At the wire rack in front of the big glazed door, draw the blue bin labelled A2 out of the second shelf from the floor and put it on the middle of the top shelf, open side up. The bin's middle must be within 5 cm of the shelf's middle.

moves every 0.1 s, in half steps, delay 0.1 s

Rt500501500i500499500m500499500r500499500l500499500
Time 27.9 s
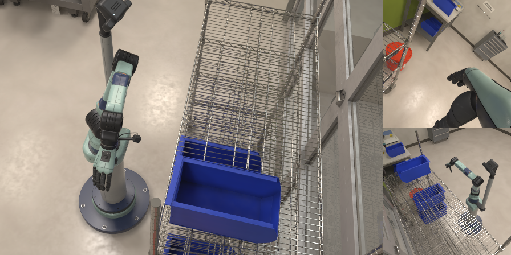C556 R451852426500600500481500402096t515488623i521606624m504606625r487607622l472604602e456823547

R503510493500496500500t500511501i500489501m500488500r500489500l500492504
R508526479500488500500t500512503i500494502m500496500r500494500l500496502
R515554459500476500500t500507501i500494501m500496500r500496500
R521582437500462500500t500504501m500499500r500496500l500497502
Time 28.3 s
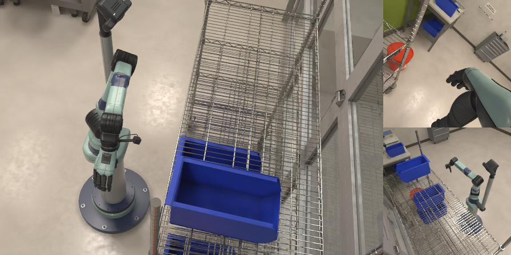C556 R452855424500600500485500401086t515498625i521599626m504600625r487599622l472599605e455822546

R526602426500454500500t501520500i500488501m500493500
R531612424498450499500t500500499i500499499m500495500l500501500
R536614437495448497500t500510500i500496500m500496500l501499501
R538616452490448498500t500489499i500504499m500500499
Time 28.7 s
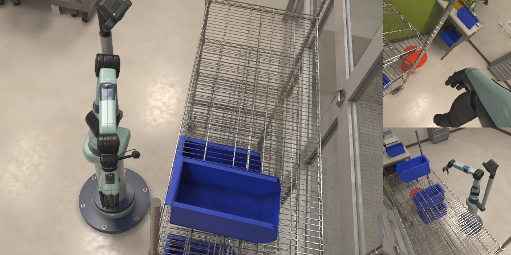C556 R456872412500600500512500401071t515507625i521592626m504594625r488595622l472598606e439816535

R541614473486448496500t500493499m500501500e392498429
R544612492483450494500m500501500e408504441
R546608515480450491500e417510456
R546604535477454487500e404516459
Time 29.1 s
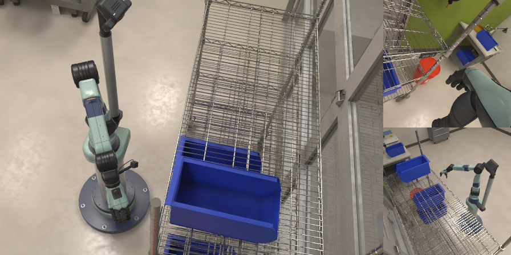C556 R465895408504600492546491411080t515499624i521594626m504595625r488595622l473596607e414815519

R544600556475456484500e382526460
R543596573474458481500
R543590591474460476500
R546584604473462474500
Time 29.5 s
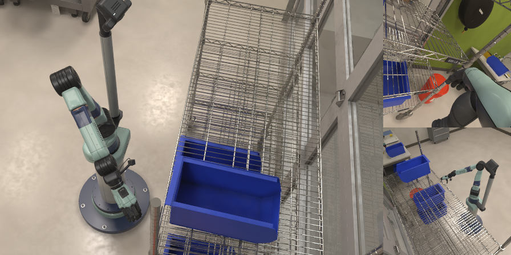C556 R473912419518596480565473429080t515499624i521594626m504595625r488595622l473596606e392822511

R548580609474462470500
R552578611476462471500
R557574609479462470500
R565568610481462469500
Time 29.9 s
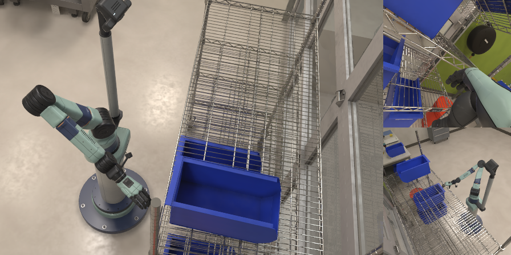C556 R481924435537589472572453448080t515499624i521594626m504595625r488595622l473596607e372835500

R570560608484462468500
R576552607486462469500
R570538591490466475500e491652379
R558524569493474481500
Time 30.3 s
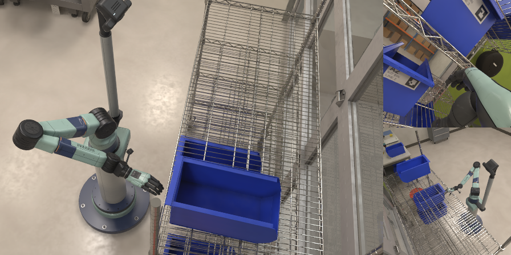C556 R495933454559576475570436470080t515499624i521594626m504595625r488595622l473596607e360863475

R536512541496484489500
R517506519
hold
hold
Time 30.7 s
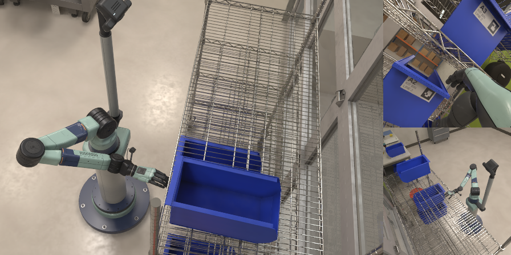C556 R501936462567572479568430479080t515499624i521594626m504595625r488595622l473596606e361878462

R504500500t500502500m500499500r500499500l500498501
R520504505500496500500t500505500i500496500m500495500r500495500l500488503
R539508512499492497500t500505500l500492502
R562514518499488497500t500505500m500495500r500495500l500496501
R577518523500486496500t500505500i500496500m500495500r500495500l500495500
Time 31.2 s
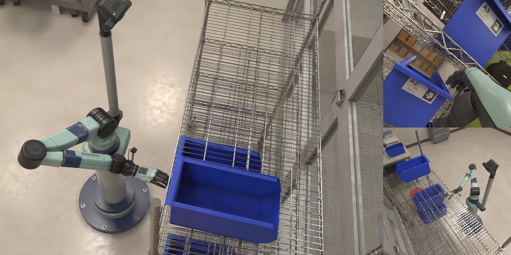C556 R504936463567571480569430480073t515503624i521591626m504591625r488591622l473587609e364879459

R586526525499484497500t500505500m500495500r500495500
R581532521501486498500t500505500i500496500m500495500r500495500
R564540515499490502500t500505500i500496500m500495500r500495500l500495500e579540445
R547546509500494504500t500505500i500496500m500495500r500495500l500495500
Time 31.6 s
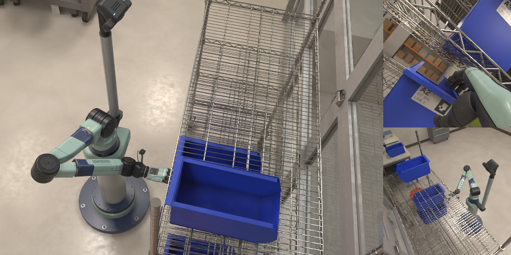C556 R518940467570570486569429486062t515509624i521587626m504585625r488585622l473582609e380884446

R530546503500496504500t500504500i500496500m500495500r500495500l500495500
R522542501502498505500t500504500i500496500m500495500r500495500l500495500
R511526501t500504500i500495500m500495500r500495500l500495500
Rt500504500i500495500m500495500r500495500l500495500
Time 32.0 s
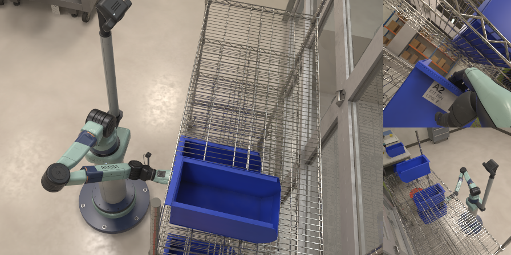C556 R525948468569572489571430488052t515514624i521582626m504579625r488579622l473576609e390890440

R500502500t500504500i500495500m500495500r500495500l500501500
Rt500504500i500495500m500495500r500495500l500501500
Rt500504500i500494500m500495500r500495500
Rt500504500i500494500m500495500r500495500
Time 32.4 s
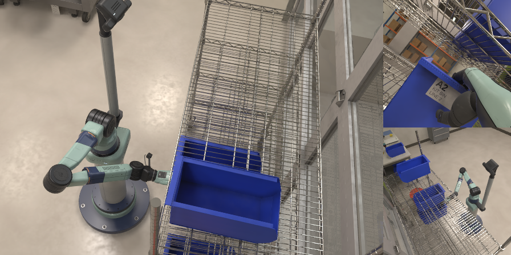C556 R526950468568573489572431488041t515519624i521576626m504573625r488573622l472575609e391891439

Rt500504500i500494500m500495500r500495500
Rt500504500i500494500m500495500r500495500
Rt500504500i500499500m500495500r500495500
Rt500504500m500495500r500495500
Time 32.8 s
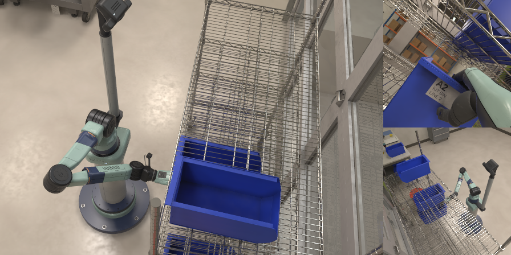C556 R526950468568573489572431488029t515523624i521569626m504566625r488567622l472575609e391891439

Rt500504500m500495500r500495500
Rt500504500m500495500r500495500
Rt500505500m500495500r500495500
Rt499500500m500495500r500495500
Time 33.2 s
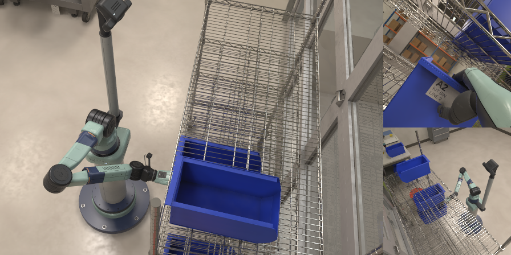C556 R526950468568573489572431488023t515527625i521570626m504560625r488560622l472575609e391890439

Rm500495500r500499500
Rm500495500
Rm500495500
Rt501513497i500493499m500498499r500497499
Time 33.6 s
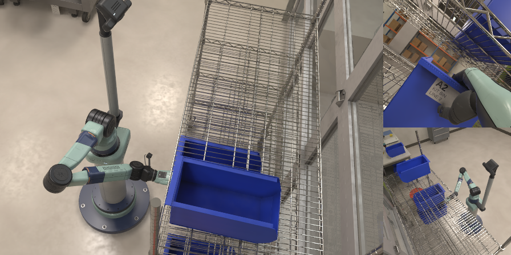C556 R526950468568573489572431488020t515527625i521570626m504554626r488558622l472575609e391890439

Rt502524492i500487496m500496497r500496498l500498500
Rt503532488i500483495m500494496r500495498
Ri499488496m500494496l500497500
Ri499491498l500496500
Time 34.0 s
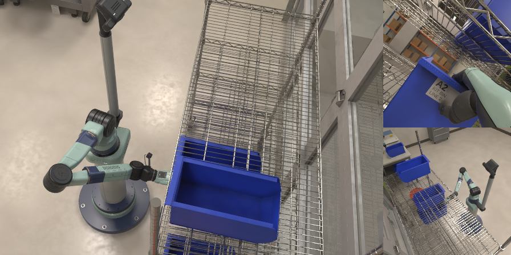C556 R525950468567573489572432488009t515531624i521561623m504551623r487556621l472575609e391889439

Ri500493498m501496498
R501498498i500493499l501496500
R496488500
R484474501500500496500
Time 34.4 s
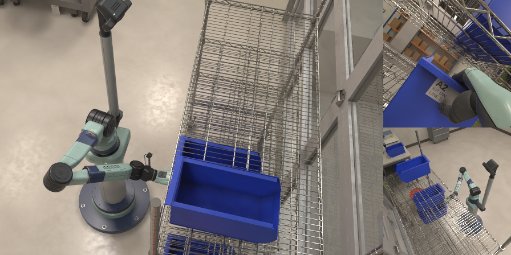C556 R525949468566574489573433488008t515532624i521561623m505551623r487555620l472572609e392888439

R457464497
R425464491
R390472481
R368482475498498495500
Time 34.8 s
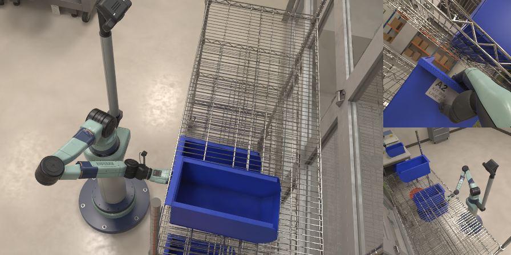C556 R517945467566575490574433488008t516533624i521561624m505550623r488554620l473571609e383883444

R358490473
R358494473
R357496475500498496500
R354494477
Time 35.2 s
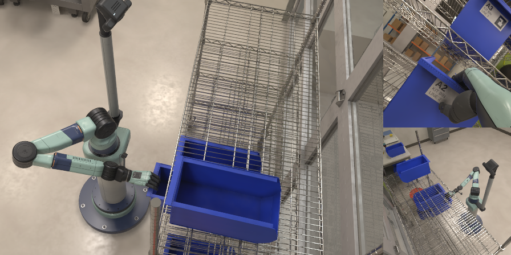C556 R492943463566574490574433489008t516533624i521561624m505550623r488554620l473571609e349896470

R347494483e429710763
R341494489e472654748
R340494497e493582720
R339492504e506534693
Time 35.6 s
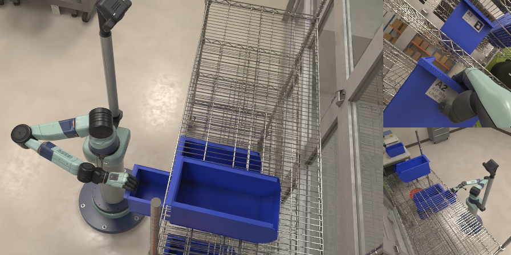C556 R462943460566575490574434489008t516533624i521561624m505550623r488554620l473571609e332931523

R338492510t502527488m500497499l500498500e513492670
R338492514e522488650
R342482521
R346466522
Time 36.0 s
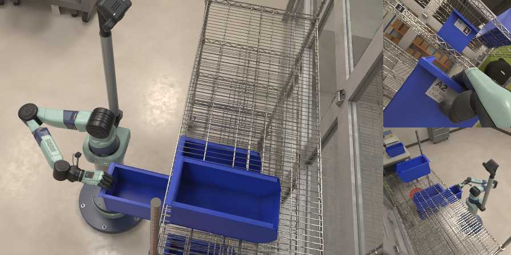C556 R437942461566575490574434489007t516534623i521561624m505550624r488554620l472570609e333928545

R365436523
R391400519t502526489l500498500
R430366518
R463346513
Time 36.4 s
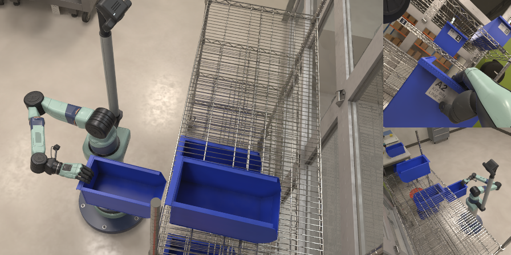C556 R414931465565575490574434489007t516534623i521561624m505550624r488554620l472569609e337923561

R486336511l501497500e492442489
R498334508499496493500e491442482
R502334510
R503336508
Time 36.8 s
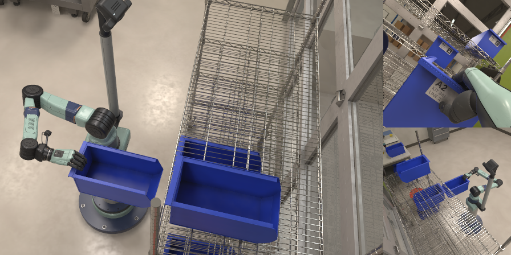C556 R411902467565576491575434489007t516534623i521561624m505550624r488553620l472568609e336910561

R502336510
R503338508
R502338510
R502338510
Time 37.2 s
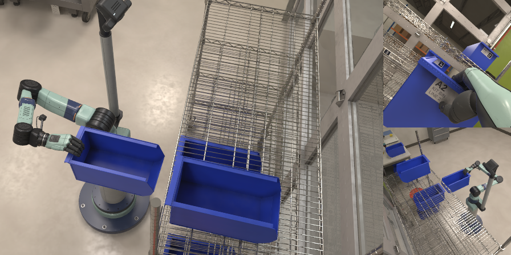C556 R412874469565576491575434490007t516534623i521561624m505550624r488553620l473568609e336895557

R502338510
R502338510
R503338508
R502338510499498493500
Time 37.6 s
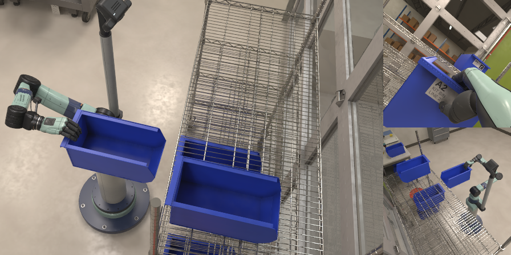C556 R412846471565575491575434490007t516534623i521561624m505550624r488553620l473568609e338880552

R503338508
R502338510e535414463
R509342509e555400477
R520348509499498493500t501525489l500497499e562400476
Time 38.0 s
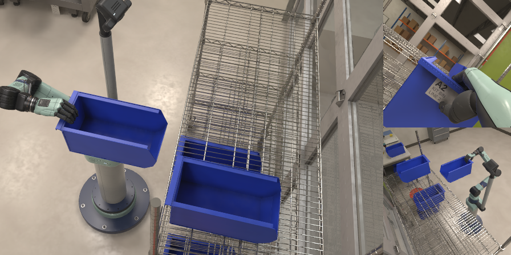C556 R412817472565575492575434490007t516534623i521561624m505550624r488553620l473568609e343864545

R530370507499496493500
R535402505
R530440503499496493500
R520472500
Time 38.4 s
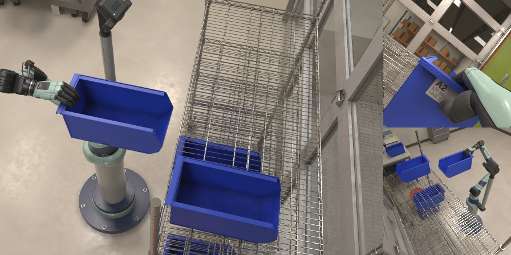C556 R417796474566575493574434492006t516534623i521561624m505550624r488553620l472566608e354848539

hold
hold
hold
hold
R517484501500498496500
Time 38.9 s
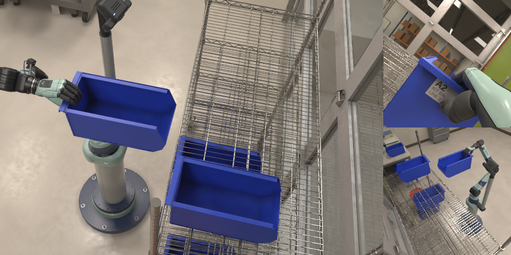C556 R419794474566575494574433492006t516534623i521561624m505550624r488553620l472566608e355846538

R539470501498496495500
R581462503498490495500
R610466501498486495500t500525490l501498500
R635478500500484496500
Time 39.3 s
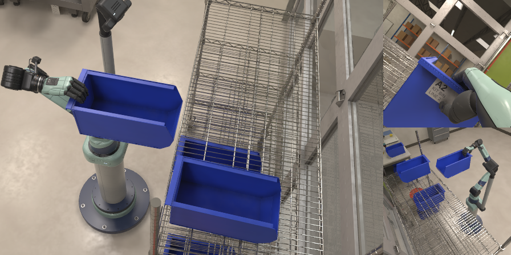C556 R428790474566575496575434495006t516534623i521562624m505550624r488553620l472566608e358843535

R644488499500482496500e538464462
R647496499500482496500e540464462
R648498499500482496500e546464460
R648500501500484496500e549464457
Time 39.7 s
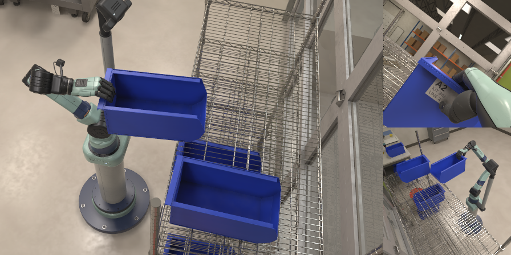C556 R453788474565576503576435503006t515534623i521561624m505550624r488553620l473566609e365835528

R648500506498484495500e555464459
R647500512498488495500
R646500518498490495500
R645500526
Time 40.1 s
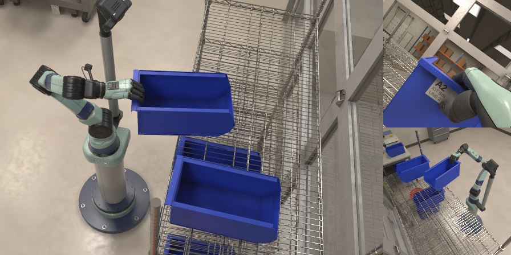C556 R479788476564576509576436510006t515534623i521561624m505550624r488553620l473566609e376828521

R644500533i500494499e565468493
R641502542501502494500e565470507
R638502550501506494500e562474509
R634504559500510496500i500492498m500498499e548484492
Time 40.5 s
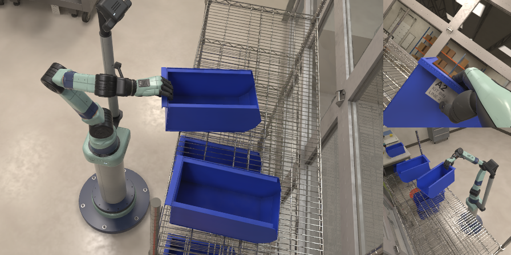C556 R508789483563577509576436511007t515534623i521563624m505550624r488553620l473566609e392821520

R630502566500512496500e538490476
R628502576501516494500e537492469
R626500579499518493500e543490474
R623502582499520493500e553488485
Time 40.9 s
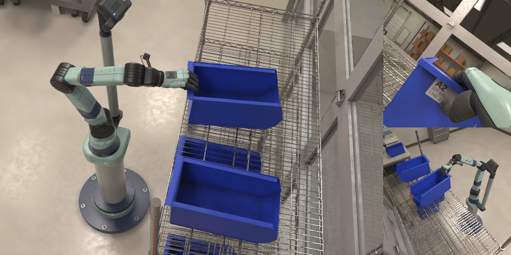C556 R528791494563578505578437505007t515534623i521562624m505550624r488553620l473566609e399819518

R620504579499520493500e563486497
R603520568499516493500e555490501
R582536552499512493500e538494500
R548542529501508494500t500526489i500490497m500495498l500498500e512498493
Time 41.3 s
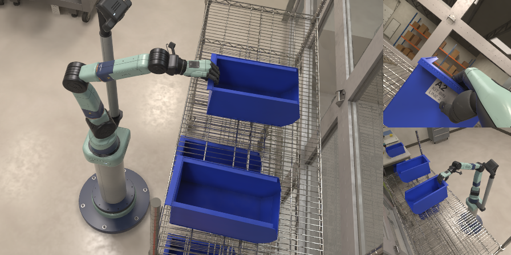C556 R549793507563578498578437498003t515539622i521561624m505552625r487554620l473565609e410816517

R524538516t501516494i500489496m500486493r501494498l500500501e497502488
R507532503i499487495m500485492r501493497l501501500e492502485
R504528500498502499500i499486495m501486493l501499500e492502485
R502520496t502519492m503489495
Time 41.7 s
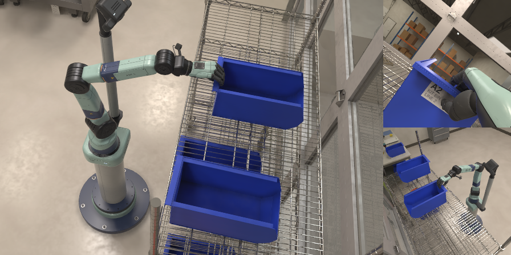C556 R553799510564577497577436495002t515539623i520561624m502551625r487554621l473565609e412816516

hold
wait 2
R502508496499500497500t501517493i500491497m499493496r501498499
R502504496t500506498i500497499m500498499r500499500l500499500
R502498496t500499500i500501500m500501500r500501500l500501500e501502489
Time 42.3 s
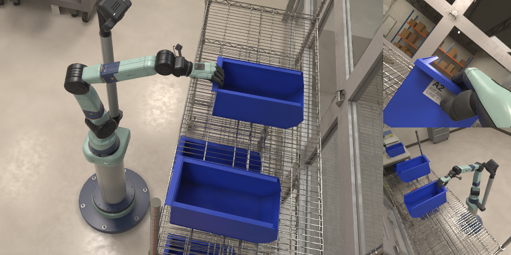C556 R553800510563578497577437495002t515538623i520560623m505551626r488553620l473565609e412816515

R502490496t500497500i500503500m501503500r500503500l500504500e502502487
R496480498t500495500i500504500m501505499r500505500l500505500e501502483
R492470498t500482500i500519501m501524499r500515501l500516500e502502486
R487460498t500468500i500531502m500534499r500528501l500521500e506500492
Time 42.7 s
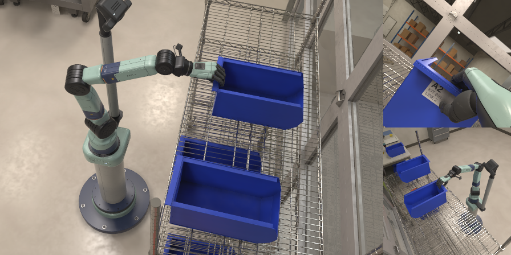C556 R554799510563577496577436495010t515534623i520564623m505554626r488556620l473569609e412816514

R482450500t500463501i500537501m499536501r500536501l499526496
R472430502t500471500m499533500r500529501l501518495
R461410508t500482498i501511498m499521499r500520500l501511495
R451396510r500511499l500508496
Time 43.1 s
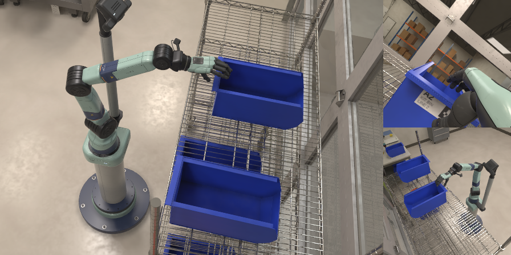C556 R550788510564577496577436495094t515493624i520604625m505600626r488596623l473598606e414816513

R448396511r500508499
R455412507i500504499
R466434506t500499500r500503500
R480462504
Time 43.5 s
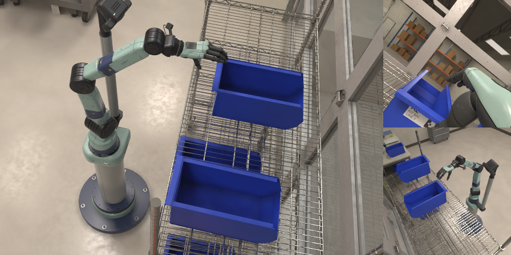C556 R542773512564577496577436495096t515488623i521602625m505606625r487606622l472604602e417815517

R492482503
hold
hold
hold
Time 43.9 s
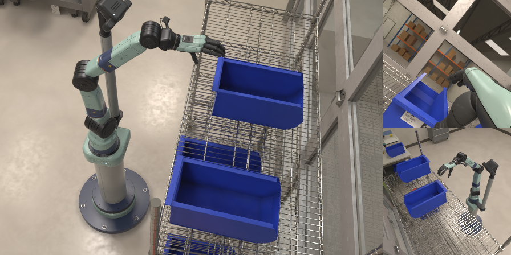C556 R540768512564577496577436495096t515487623i521606624m505606625r487607622l472604602e419815519

hold
hold
hold
hold
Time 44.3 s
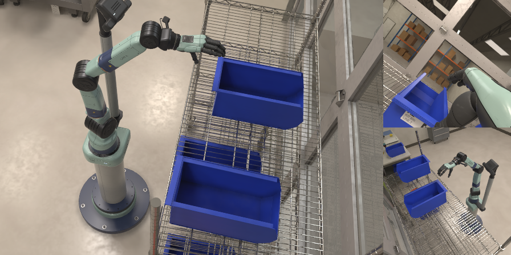C556 R540768512564577496577436495096t515487623i521606624m505606625r487607622l472604602e419815519

hold
hold
hold
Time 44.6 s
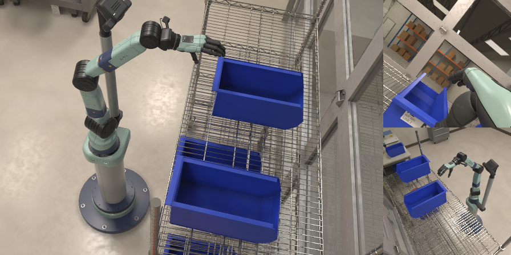C556 R540768512564577496577436495096t515487623i521606624m505606625r487607622l472604602e419815519

hold
hold
hold
hold
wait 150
done
